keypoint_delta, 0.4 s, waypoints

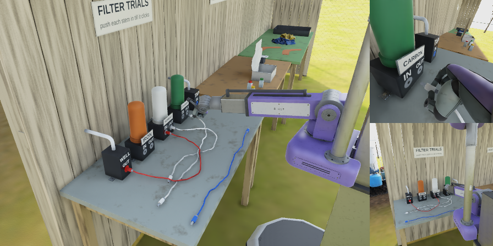R 42 792 1494, -45 87 18, 36 0 93, 0, tips 17 37 103, 19 61 104, 7 32 70, -8 29 64, -17 31 56. Base. Camera 837, 0 48 88, 100 1 0

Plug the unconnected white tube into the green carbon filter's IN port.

R487513510497499495495499495t504520486i506477481m500500499r500499498l501500501 B500500500
